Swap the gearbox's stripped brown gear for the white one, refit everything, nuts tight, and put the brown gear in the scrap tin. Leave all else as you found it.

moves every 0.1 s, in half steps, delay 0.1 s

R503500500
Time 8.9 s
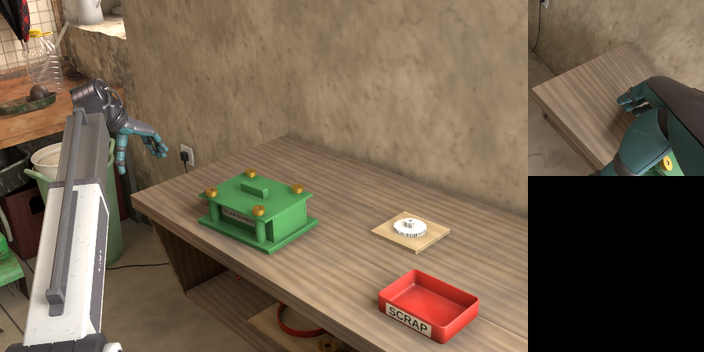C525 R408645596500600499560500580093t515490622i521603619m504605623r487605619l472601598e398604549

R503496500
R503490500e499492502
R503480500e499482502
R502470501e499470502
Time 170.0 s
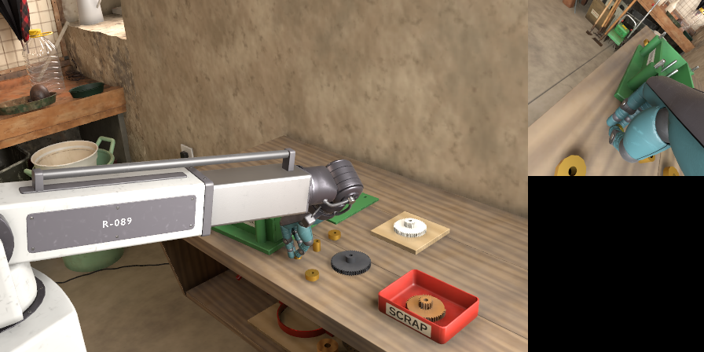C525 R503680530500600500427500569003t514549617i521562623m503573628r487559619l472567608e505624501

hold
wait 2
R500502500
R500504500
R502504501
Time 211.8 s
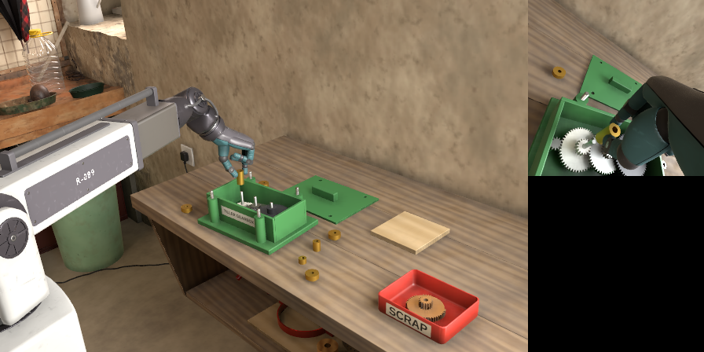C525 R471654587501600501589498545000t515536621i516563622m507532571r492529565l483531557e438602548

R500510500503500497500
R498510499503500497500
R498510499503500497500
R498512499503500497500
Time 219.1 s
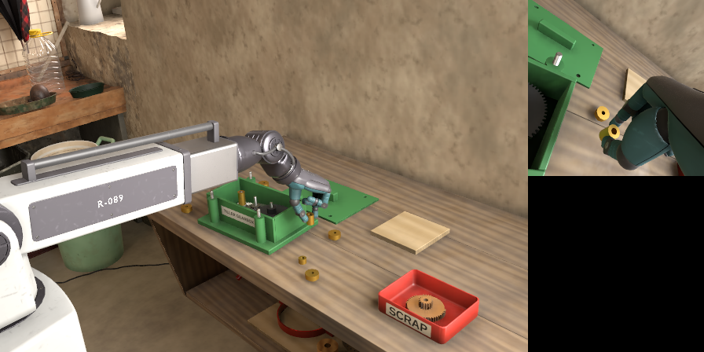C525 R510663550500600500588500548000t515534622i516561622m507532572r492529566l484530557e472612514

R431474570500502500500
R427488574502502501500
R427490574502502501500
R429490571499502502500
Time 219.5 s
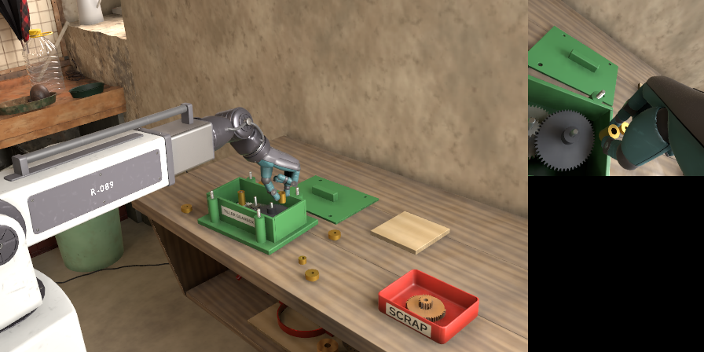C525 R494658565500600500588499547000t515534622i516561622m507533570r492528565l484530556e459606526

R435492565499502502500
R449494551
R466496534
R484498516502500501500
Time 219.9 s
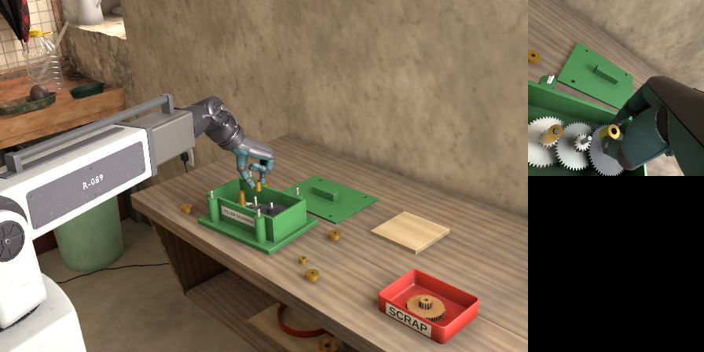C525 R482656577500600500589500545000t515534622i516561622m507533570r492528565l484530556e447604539

R496500505
hold
R503500500
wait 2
R503502500
R501508498
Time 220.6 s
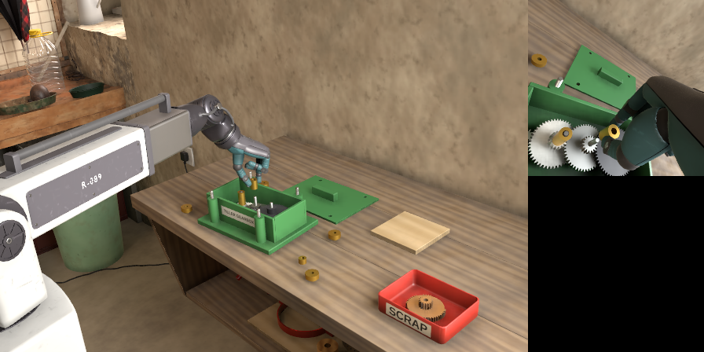C525 R480656579500600500589500545000t515534622i516561622m507533570r492528565l484530556e446604541

R501510498
R503510500498500499500
R503512500
R501512498
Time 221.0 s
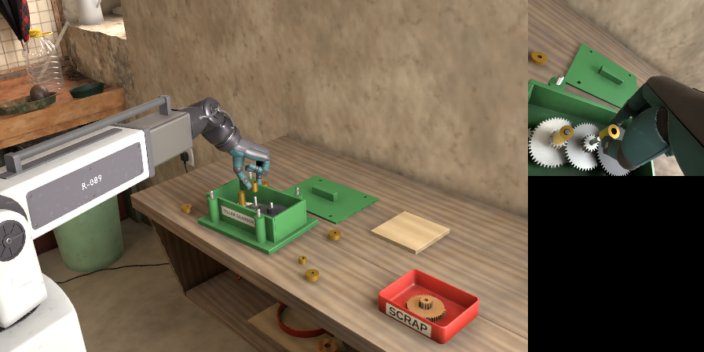C525 R480657579500600500589500545000t515534622i516561622m507533570r492528565l484530556e446606541

R501510498
R503510500
R503510500
R503508500
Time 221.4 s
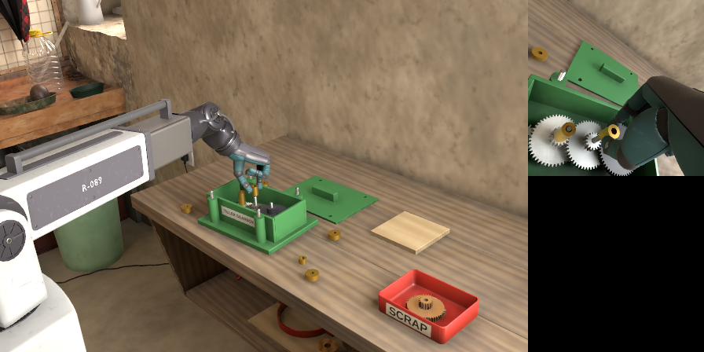C525 R480660578501600499589500545000t515534622i516561622m507533570r492528565l484530556e446608541

R502508501
R500508500498500499500
R501508498
R503510500
